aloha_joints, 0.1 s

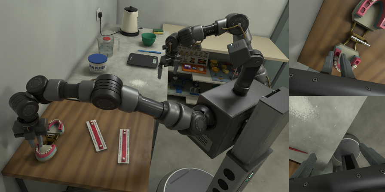R joints 150 -14 -130 90 -28 57 -155, 453 60 121, 0 0 -100, 0 -100 0, 110. L joints -39 129 -23 45 -53 67 55, 368 812 51, 0 0 -100, -38 -92 0, 18. Torso joints 570. Base. Camera -297 838 774, 61 -51 -61, -58 -81 10
[-0.674, 2.250, -0.405, 0.793, -0.917, 1.170, 0.953, 0.17, 2.610, -0.239, -2.271, 1.568, -0.491, 0.995, -2.697, 1.00, 0.570, 0.000, 0.000, 0.000]

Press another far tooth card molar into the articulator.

[-0.591, 2.286, -0.403, 0.872, -0.988, 1.131, 0.959, 0.17, 2.611, -0.236, -2.270, 1.573, -0.490, 0.992, -2.696, 1.00, 0.570, 0.000, 0.000, 0.000]
